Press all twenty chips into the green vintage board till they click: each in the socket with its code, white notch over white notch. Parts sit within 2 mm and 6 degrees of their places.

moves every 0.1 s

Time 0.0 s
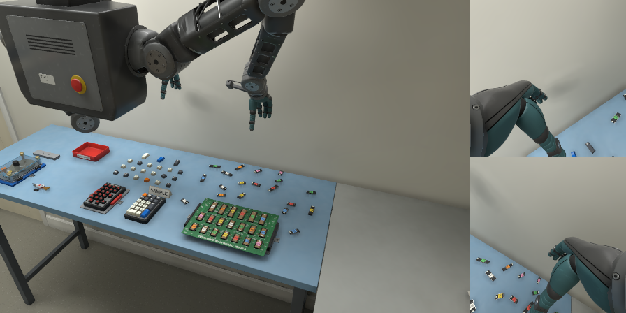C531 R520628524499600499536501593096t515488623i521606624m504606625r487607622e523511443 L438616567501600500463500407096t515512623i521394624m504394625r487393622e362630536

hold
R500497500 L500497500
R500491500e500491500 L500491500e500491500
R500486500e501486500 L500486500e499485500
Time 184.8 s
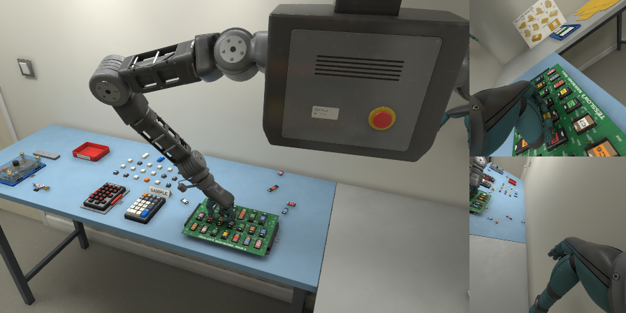C531 R672622484500600500440500580096t515488623i521606624m504606625r487607622e691504412 L491692464500600499405501530004t518467606i518440608m507456566r490459559e424569456

L500504500
hold
L500501500
hold
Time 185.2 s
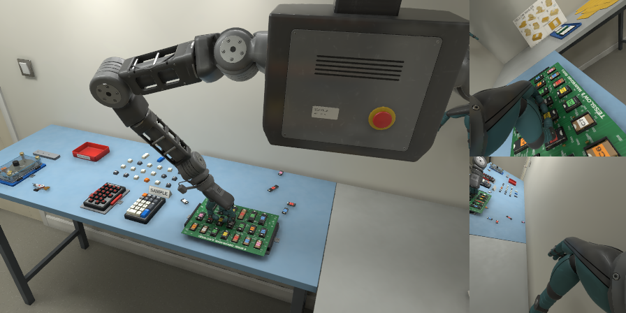C531 R672622484500600500440500580096t515488623i521606624m504606625r487607622e691504412 L491693464501600499404501529004t518467606i518440608m507456566r490459559e424570456

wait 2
Lt500499500i500501500
Lt500501500i500499500
Lt500504500i500497500
Li500496500
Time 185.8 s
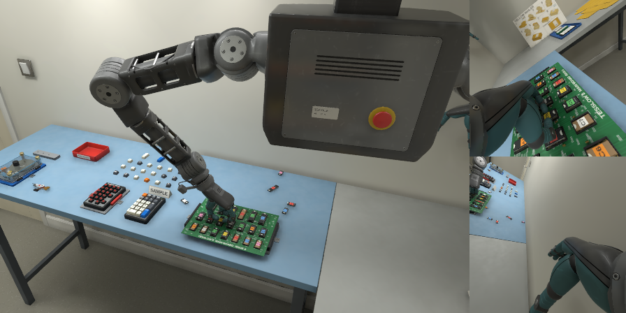C531 R672622484500600500440500580096t515488623i521606624m504606625r487607622e691504412 L491693464501600499404501529006t518468606i518440607m507456566r490459559e424570456

hold
L500499500
L500495500i499498500
L500492500m500500502r500500502
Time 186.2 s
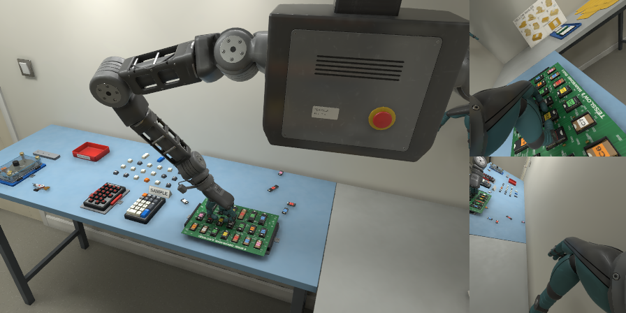C531 R672622484500600500440500580096t515488623i521606624m504606625r487607622e691504412 L491692464500600499404501529010t518471606i518436607m507456566r490459559e424569456

L500494500m500501505r500501504
Lm500500506r500501505
Lm500500505r500501504
Lr500500503
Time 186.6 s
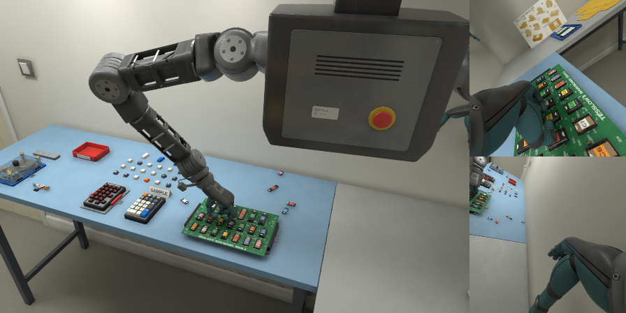C531 R672622484500600500440500580096t515488623i521606624m504606625r487607622e691504412 L491691464500600499404501529010t518471606i518435607m507456572r490460564e424567457

Lt500495500i501505500m500500502r500500502
hold
L499500499
L499501499t500498500i500505500
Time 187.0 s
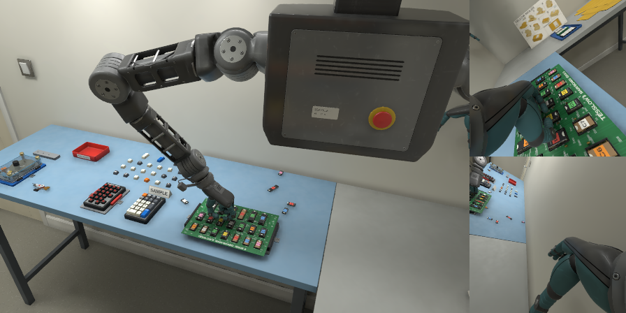C531 R672622484500600500440500580096t515488623i521606624m504606625r487607622e691504412 L491691464500600499404501529004t518467606i518440607m507456574r490460566e424567457

hold
L500502500t500498500i500504500
L500503500t500498500
L500507500t500497500
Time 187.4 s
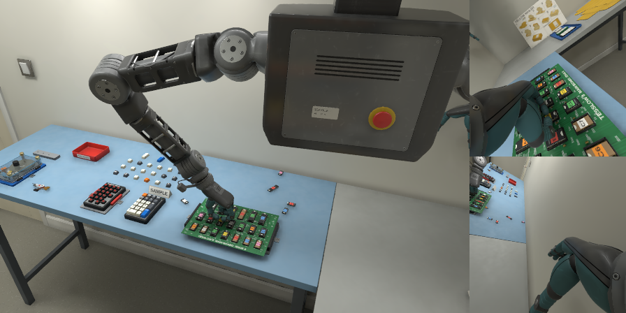C531 R672622484500600500440500580096t515488623i521606624m504606625r487607622e691504412 L491692463500600499404501529000t518465606i519444608m507456574r490460566e424568457

L500510500t500499500
L500511500t500499499i500503499r500500499
L499512500t501496498i501506498m500500497r500500497
L499512500t501492497i501509497
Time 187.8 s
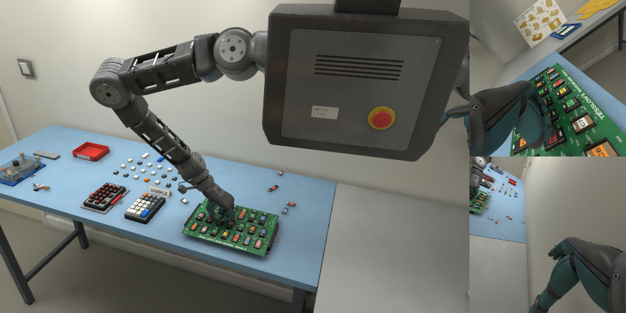C531 R672622484500600500440500580096t515488623i521606624m504606625r487607622e691504412 L492693463501600499404501529000t518463603i519446604m507456573r490460565e424570455

Lm500500497r500500497
Lm500500497r500500497
Li501506500m500500497
L496507500t501496500r500500498
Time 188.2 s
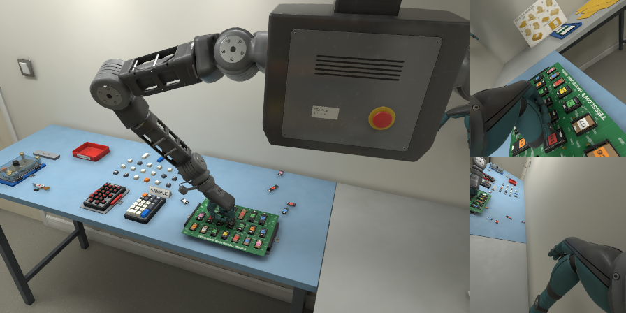C531 R672622484500600500440500580096t515488623i521606624m504606625r487607622e691504412 L492694463501600499404501529000t518460601i520448603m507456569r490460561e425571455

L496497500t501501502i500500502m499500500r500499500
L498487501t499510504i498490504m499500504r500500503
L506480507496500501500t499514504i497482504m500500506r500500506
L518481514491500502500t499513503i497484502m500500502
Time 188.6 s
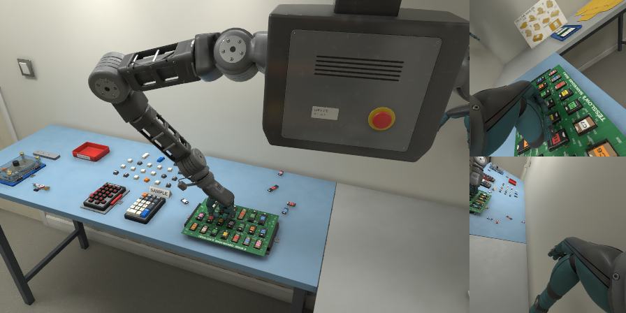C531 R672622484500600500440500580096t515488623i521606624m504606625r487607622e691504412 L492689464500600497404500529005t518468605i518439607m506456572r490460563e424566458

L531490525485501504500t499509503m500500502
L541498534480502506500t500504500e521558503
L546503540478502508500
L546504540478502508500
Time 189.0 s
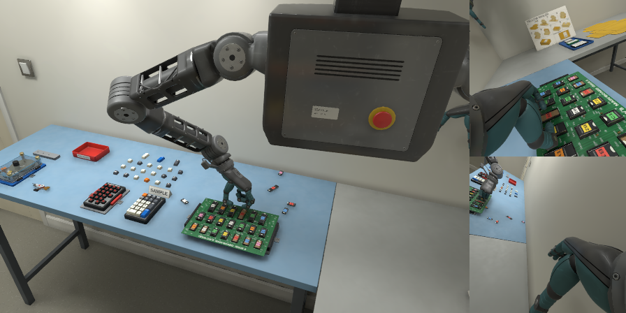C531 R672622484500600500440500580096t515488623i521606624m504606625r487607622e691503412 L507687477492596472405501531018t517476607i517430607m506456574r490460566e432587460

L539505532481502507500
L530504525485502506500
L519503516490501504500
L511503509495501502500
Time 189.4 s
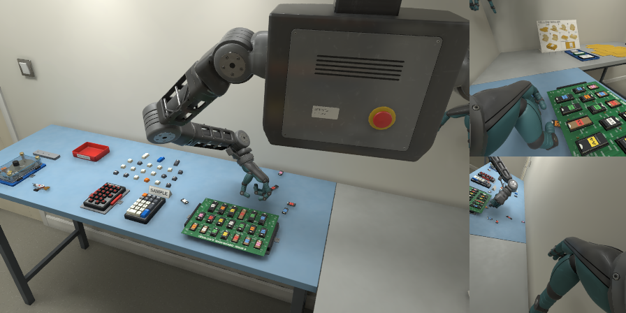C531 R673622485500600500440500580096t515488623i521606624m504606625r487607622e691504412 L520688487483586451406501534018t517476607i517430607m506456574r490460566e449605470

L504502503498501501500
hold
hold
hold
hold
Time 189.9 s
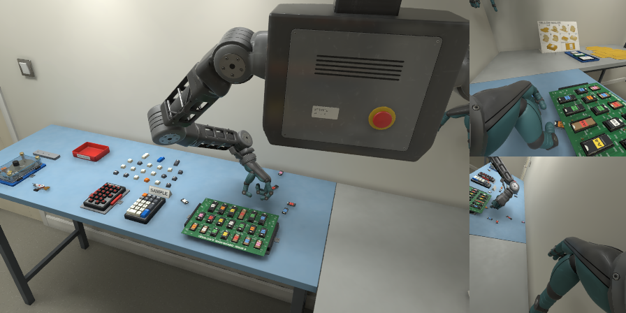C531 R672622484500600500440500580096t515488623i521606624m504606625r487607622e691504412 L521689488482585450406500534018t517476607i517430607m506456574r490460566e451606471

L497512493
L494523487
L495525485
L496519489
